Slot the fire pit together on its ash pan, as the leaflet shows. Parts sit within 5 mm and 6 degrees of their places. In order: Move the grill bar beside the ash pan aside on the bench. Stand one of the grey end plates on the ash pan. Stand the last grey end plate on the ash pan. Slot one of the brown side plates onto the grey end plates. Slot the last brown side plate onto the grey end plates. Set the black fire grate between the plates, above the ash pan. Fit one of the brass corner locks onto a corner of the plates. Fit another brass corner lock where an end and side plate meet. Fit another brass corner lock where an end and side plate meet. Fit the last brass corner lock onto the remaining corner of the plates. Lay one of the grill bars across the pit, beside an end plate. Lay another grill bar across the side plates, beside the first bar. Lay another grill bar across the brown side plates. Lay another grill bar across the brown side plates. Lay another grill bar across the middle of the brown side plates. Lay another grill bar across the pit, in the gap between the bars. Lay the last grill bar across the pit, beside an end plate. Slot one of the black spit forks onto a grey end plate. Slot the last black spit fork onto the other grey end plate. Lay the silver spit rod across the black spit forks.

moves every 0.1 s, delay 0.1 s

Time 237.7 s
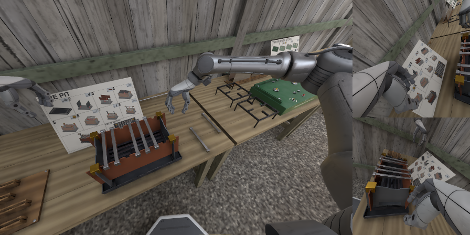C546 R509606360500598478400502506033t515527634i525575635m506577635r489575632e607542327 L383578335500600500480500402039t514477634i525422635m507421636r489421631e355519225

R545524520505486500500m500498500e510520496
R546524521505486500500t499496501e508520496
R546524521505486501500e507517497
R546525520504487501500
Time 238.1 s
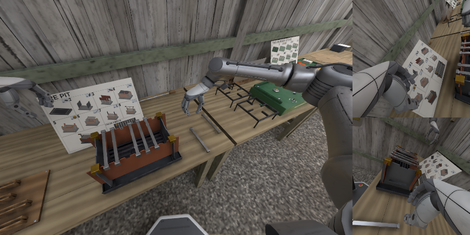C546 R528617369503599485401501485031t515527634i525574635m506575635r489575632e613551324 L383579335500600500480500402039t514477634i525422635m507421636r489421631e355519225

R546523520504487501500
R546524520504486501500
R545526520504486501500
R538530517504489501500e492517503
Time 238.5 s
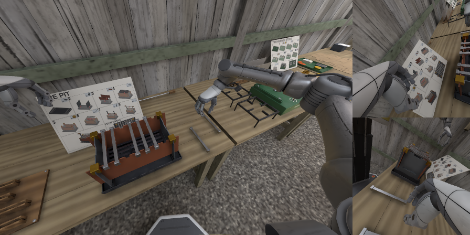C546 R548627378502600491406499466031t515527634i525574635m506575635r489575632e615558323 L383578335500600500480500402039t514477634i525422635m507421636r489421631e355519225

R529534512503491500500e489517504
R517531507e488516505
R507525502501498499500
R501512500
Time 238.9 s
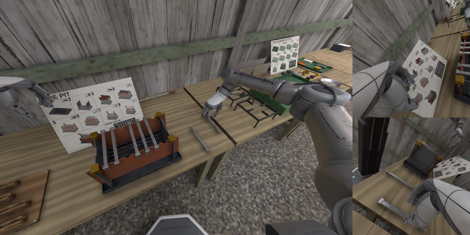C546 R558641383502600494410499456031t515527634i525574635m506575635r489575632e612566324 L383579335500600500480500402039t514477634i525422635m507421636r489421631e355519224

R500503499
hold
hold
R501510499t500502500i500498500m500499500r500497500
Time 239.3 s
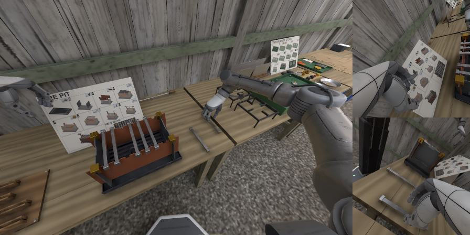C546 R558643383502600495410500456031t515527634i525574635m506575635r489575632e611568324 L383578335500600500480500402039t514477634i525422635m507421636r489421631e355519224

R501520500t501505500i500495500m500496500r500494500
R501523500t501505500
R500518499t501505500i500495500m500496500r500494500
R501510498t501504500i500495500m500496500r500494500
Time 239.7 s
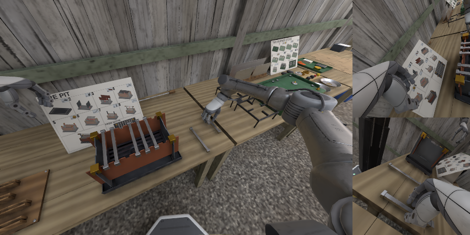C546 R558650383502600495410500456022t515532634i525570635m506571635r489569632e609572324 L383578335500600500480500402039t514477634i525422635m507421636r489421631e355519224

R500503498501500500500t501504500i500495500m500496500r500494500
Rt501504500i500495500m500496501r500494500
Rt501505500i500495500m500496501r500494500
Rt501506500i500495500m500496500r500499499
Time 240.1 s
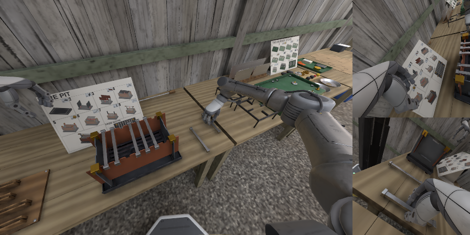C546 R558652384503600496410500456015t516534635i525563636m506566635r489562632e609573325 L383578335500600500480500402039t514477634i525422635m507421636r489421631e355519225

Rt501506500i500494500m500495500
Rt500501499i500499499m500495500
Ri499499499m500495500
Rt501508498i499494498m500499499
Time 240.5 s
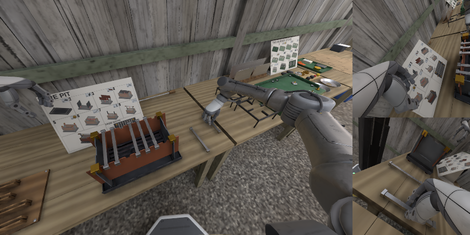C546 R558652384503600496410500456009t516535635i525561636m506561635r489562631e609573325 L383578335500600500480500402039t514477634i525422635m507421636r489421631e355519225

Rt502519495i498489497m500498499r500499500
Rt503529490i498486495m500496498r500498499
Rt504530489i497484494m500494497r500497499
Rt503529489
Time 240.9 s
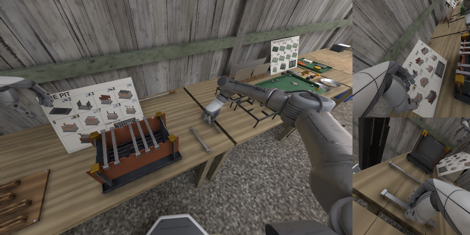C546 R558652384503600496410500456007t516537635i526560636m506561635r489562631e608573324 L383578335500600500480500402039t514477634i525422635m507421636r489421631e355519225

Rt503528489
R501500498t503528489
R501491498t503528489
R501478499t503528489e504487500
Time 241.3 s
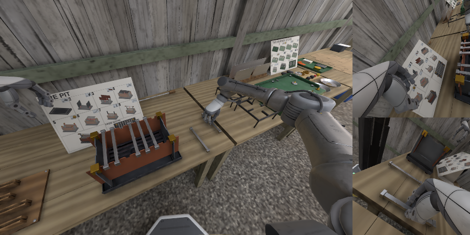C546 R558651383503600495410500456006t516538635i526560636m507561635r489562631e609573324 L383578335500600500480500402039t514477634i525422635m507421636r489421631e355519225

R500462499t503528489m499493497e507478500
R500451498t503528489e508474499
R500445499t503528489e506473500
R499444498t503528489i496483493e504473501
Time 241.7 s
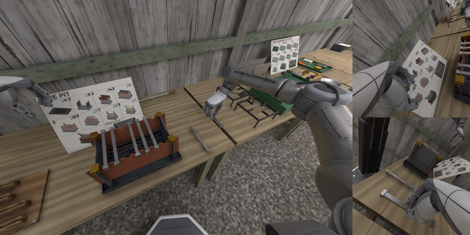C546 R558635383503600496410501456006t516538635i526560636m506561635r489562631e612565323 L383578335500600500480500402039t514477634i525422635m507421636r489421631e355519224

R494446495t503528489e503473500
R487448491t503527489
R476456485t503527489
R466467478t503527489
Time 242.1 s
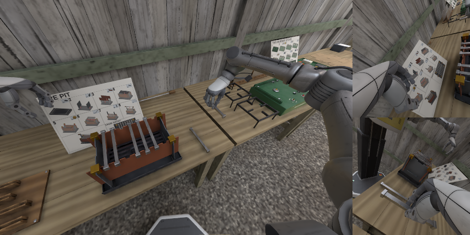C546 R554614381503600496410501456006t516538635i525560636m506561635r489561631e615554322 L383579335500600500480500402039t514477634i525422635m507421636r489421631e355519224

R459477475t503527489e494489504
R455485473t503527489e491492506
R454489472499501500500t502527489e489495507
R454490471t502527489e486495509
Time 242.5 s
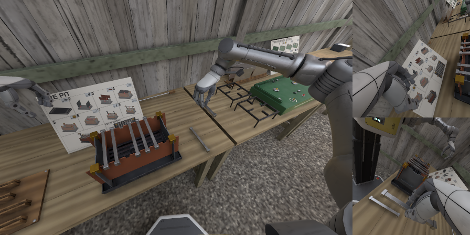C546 R536604371503600496410501456006t516538635i525560636m506561635r489561631e614548323 L383578335500600500480500402039t514477634i525422635m507421636r489421631e355519225

R454490471t502527489e483493510
R454490472t502527489e482495510
R454490472t502527489e479494511
R454490472t502527490
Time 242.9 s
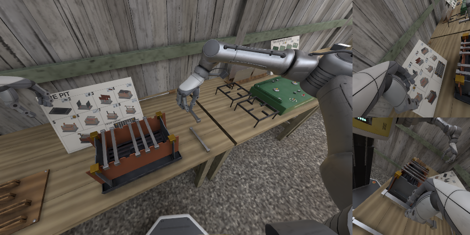C546 R516600359504600495410501457006t516538635i525560636m506561635r489561631e608545327 L383578335500600500480500402039t514477634i525422635m507421636r489421631e355519225

R454490472t502527490
R454489472t502527489
R455490472499500500500t502527489e468493512
R455490472t502527489e466490511
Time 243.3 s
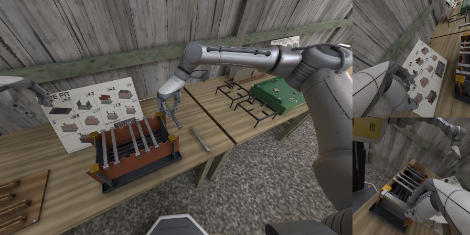C546 R496596348504600495410501456006t516538635i525560636m506561635r489561631e598542332 L383578335500600500480500402039t514477634i525422635m507421636r489421631e355519224

R454490471t502527489e464491510
R454489471t502527489r500497499e462493509
R455489472t501527489e461491507
R455490472500501501500t501527489e460490505
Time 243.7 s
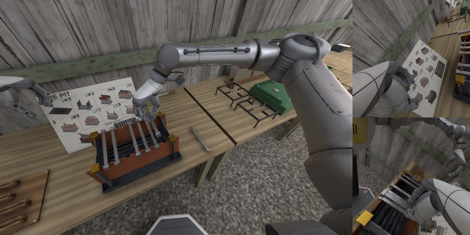C546 R476593336505600494410502456006t516538635i525560636m506561635r489561631e582537336 L384578335500600500480500402039t514477634i525422635m507421636r489421631e355519225

R455494472t501527489e457493504
R456501473t501527489e457498503
R465515478t501527489e464508503
R476528485t501527489e473514502
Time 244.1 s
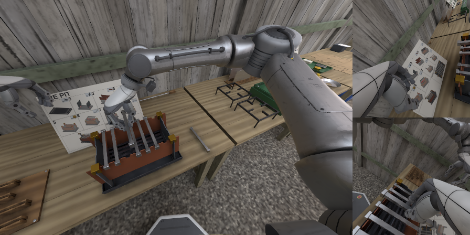C546 R456592325505600494410502457006t516538635i525560636m506561635r489561631e565534338 L384578335500600500480500402039t514477634i525422635m507421636r489421631e355519225

R489530492t501527489
R498524497500500501500t501527489
R502512500t501527489
R502504499t501527490
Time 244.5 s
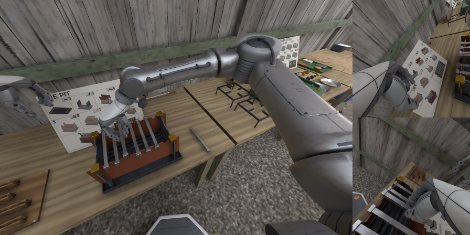C546 R451603322505600493410501457006t516538635i525560636m506561635r489561631e558539339 L384578335500600500480500402039t514477634i525422635m507421636r489421631e355519225

Rt501527490
Rt501527490
R501499499t501527489
R502503500499500500500t500527489
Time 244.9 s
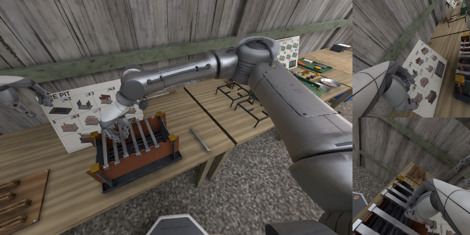C546 R451604322504600494410501457006t516538635i525560636m506561635r489561631e558540339 L384578335500600500480500402039t514477634i525422635m507421636r489421631e355519225

R503507500499499499500t500527489
R502510499t500527489
R501510498t500527489
R501506498t500527489
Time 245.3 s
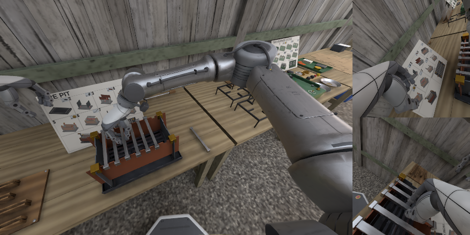C546 R451608322505600493410501456006t516538635i525560636m506561635r489561631e557542339 L384578335500600500480500402039t514477634i525422635m507421636r489421631e355519225

Rt500527489m500494497
Rt500527489
Rt500527489
R502504499t500521493i498487495m500496498r500498499
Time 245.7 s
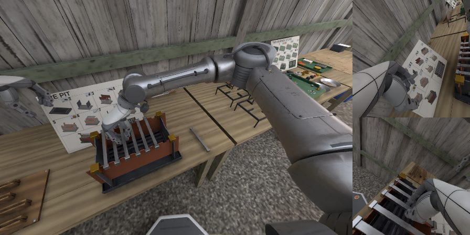C546 R451608322504600493410500456006t516538635i525560636m506560635r489561631e557543339 L384578335500600500480500402039t514477634i525422635m507421636r489421631e355519225

Rt500507498i499496498m500499499r500499500
Rt500499500i500501500m500501500r500501500
hold
Ri500501500m500502500r500502500
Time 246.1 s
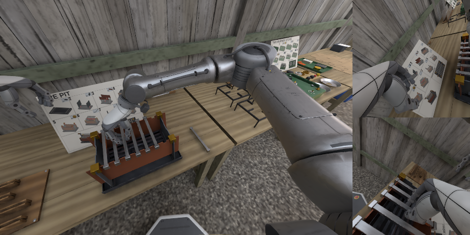C546 R451608322504600493410500456009t516535635i525561636m506560634r489561631e557543340 L384578335500600500480500402039t514477634i525422635m507421636r489421631e355519225

Rt500500499i500501500m500503501r500502500
Rt500498499i500503500m500505501r500504500
R502503499t499496499i500507500m500510502r500507500
Rt499493499i500510499m500516501r500510500
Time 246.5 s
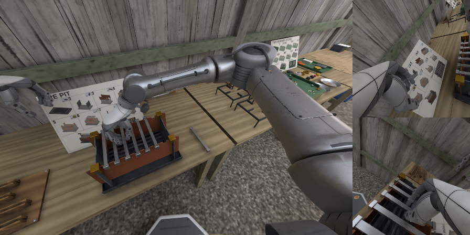C546 R451608322504600493410500456012t516534635i525564636m506561633r489564631e557543340 L384578335500600500480500402039t514477634i525422635m507421636r489421631e355519225

Rt499493500i500510499m500519502r500511501
Rm500519502r500507501
Rt499494501m500520504
Rt499493501m500521504r499506501
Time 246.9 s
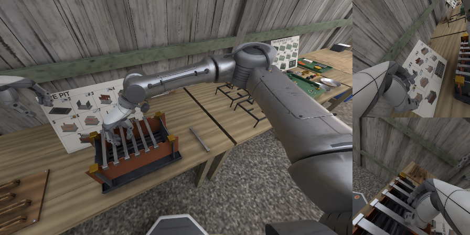C546 R451608323504600493410500456023t516532633i525574635m506569631r489572631e557543339 L384578335500600500480500402039t514477634i525422635m507421636r489421631e355519225

Rt499492501m500520504
Rt498491501m500521504r499506501
Rt498490501r500506501
R500502497t498489501m500521505
R500493497t498488501r500506501
R500481497t498488502m500521506e496488499
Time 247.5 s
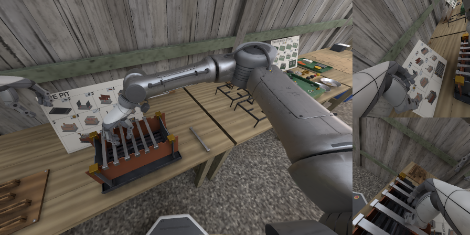C546 R451607323504600493410500457027t515531633i525575635m506573632r489575631e557543339 L383578335500600500480500402039t514477634i525422635m507421636r489421631e355519225

R501466498t498490501m500519505r500501500e498480498
R505455499t500499500m500501501r500497500e503476497
R517455504t501506499m500485498r500496500e514480497
R530463509t501507500m500482498e526485497
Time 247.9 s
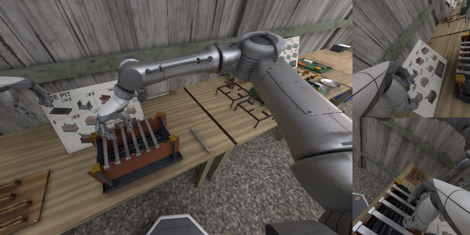C546 R452595322505600493410501456048t513520635i525575635m506593638r488578632e559535338 L384579335500600500480500402039t514477634i525422635m507421636r489421631e356519225

R541485514m500488498e536497498
R548505517500499501500e542508498
R550517517t500501500
R549520516
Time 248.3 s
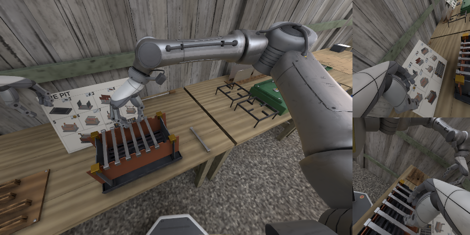C546 R467588328504600493410501456033t515526634i525575635m506575635r488576632e574533337 L384578335500600500480500402039t514477634i525422635m507421636r489421631e355519225

R548521516
R548521516501500500500e537513491
R548522516
R548521516
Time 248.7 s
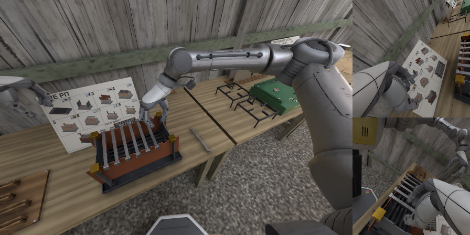C546 R488597335503600494410500456032t515527634i525575635m506575635r488576632e593539333 L384578335500600500480500402039t514477634i525422635m507421636r489421631e355519225

R548521516
R548521517501499500500e530512486
R548521517e528509485
R548521516
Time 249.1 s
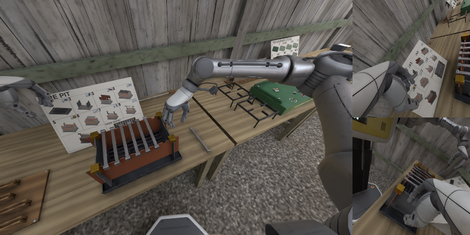C546 R508606342503600494411500455032t515527634i525575635m506575635r488576632e608546327 L383578335500600500480500402039t514477634i525422635m507421636r489421631e355519225

R546524515
R543528514
R537536513501499500500
R529542510e509520493
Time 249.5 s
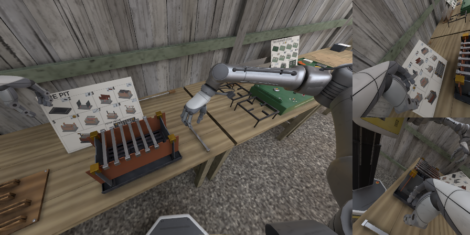C546 R527616349502600495411500455032t515527634i525575635m506575635r488576632e619551320 L383578335500600500480500402039t514477634i525422635m507421636r489421631e355519225

R518546505e501522498
R509544502e497521501
R503536500
R501525499
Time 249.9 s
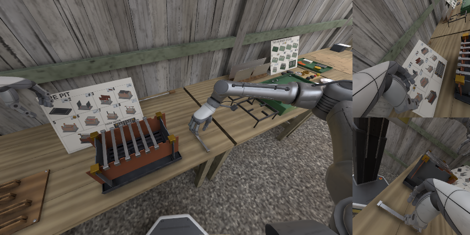C546 R536636352502600495411499454032t515527634i525575635m506575635r488576632e621560318 L383578335500600500480500402039t514477634i525422635m507421636r489421631e355519225

R500512499
hold
hold
hold
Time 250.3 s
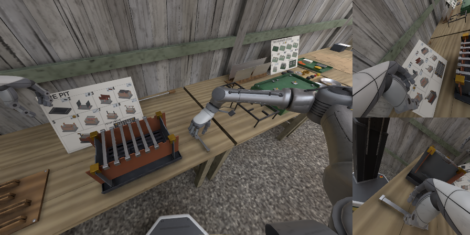C546 R536642353502600495411500454032t515527634i525575635m506575635r488576632e620564318 L383578335500600500480500402039t514477634i525422635m507421636r489421631e355519225

R501510499t501504500i500497500m500497500r500495500
R502520499t501505500i500495500m500495500r500494500
R502522499t501505500r500494500
R501518499t501504500i500495500m500495500r500494500
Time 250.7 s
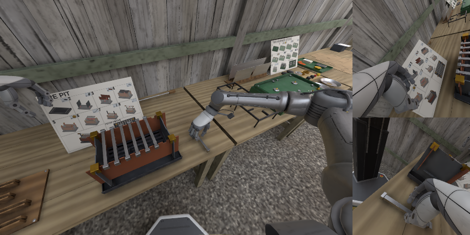C546 R536648353502600495411500454024t515531634i525571635m506572635r488571632e620566318 L383578335500600500480500402039t514477634i525422635m507421636r489421631e355519225

R501511499t501504500i500495500m500495500r500494500
Rt501504500i500495500m500495500r500494499
Rt501505500i500495500m500496500r500494499
Rt501505500i500495500m500495500r500494500
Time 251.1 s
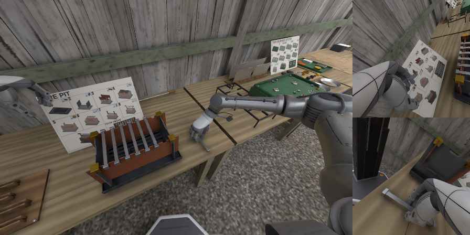C546 R536651353502600496411500454016t516534635i525565635m506566635r488564632e619569319 L383578335500600500480500402039t514477634i525422635m507421636r489421631e355519225

Rt501506500i500495500m500495500r501500500
Rt501507499i500494500m500495500r500502500
Rt501503499i500499500m500495500
Rt501509497i499496498m500499499r500499500
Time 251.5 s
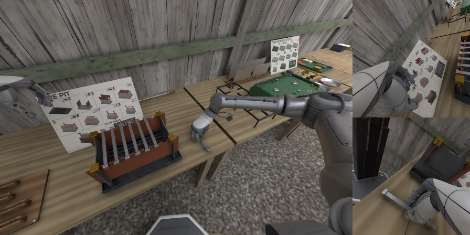C546 R536651353503600496411501454009t516535635i525561636m506561636r489563632e619569319 L383578335500600500480500402039t514477634i525422635m507421636r489421631e355519225

Rt502519494i498492496m500498498r500498499
Rt503529490i498487495m500496497r500496499
Rt503530489i498486495m500494497
Rt503528489i497486494m500493497
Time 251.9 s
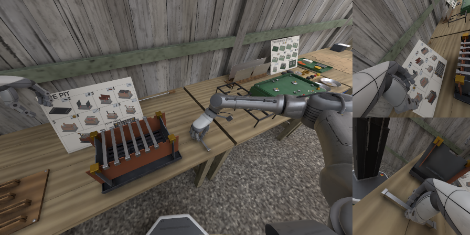C546 R536651353503600496411501454007t516537635i525560635m506561635r489561631e619569319 L383578335500600500480500402039t514477634i525422635m507421636r489421631e355519225

Rt503527489r500497499
Rt503527489
R500500498t503527489
R500491498t503527489i499485494
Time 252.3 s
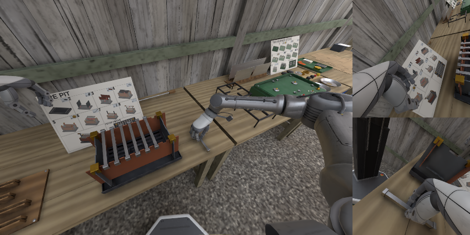C546 R537651353503600496411501454006t516538635i524560635m507560635r489560631e619569319 L383578335500600500480500402039t514477634i525422635m507421636r489421631e355519225

R500478498t503527489e503486500
R501463499t502527490r500497499e503478501
R500453499t502527490e506475499
R497448497t502527490e504473500
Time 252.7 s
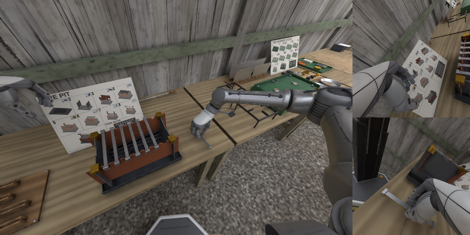C546 R536641352502600496411500454006t516538635i526560635m507561635r489561631e620565318 L383578335500600500480500402039t514477634i525422635m507421636r489421631e355519224

R492447496t502527489
R484449495499501500500t502527489
R475453492t502527489
R466460489t502527489e481481514
